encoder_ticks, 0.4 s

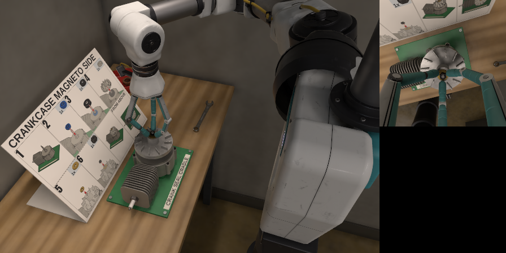R joints 72 62 -76 122 -99 93 12, 382 -213 164, 0 0 -100, -70 -72 0, 17, tips 0 -15 200, 13 7 200, -13 7 200. Torso joints 433. Base. Camera 81 346 815, 23 -67 -71, -94 -33 0
2868,2756,1186,3432,926,3104,2188,17,0,-15,200,13,7,200,-13,7,200,433,0,0,2048

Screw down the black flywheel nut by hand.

2884,2758,1167,3432,931,3094,1490,17,0,-15,200,13,7,200,-13,7,200,433,0,0,2048
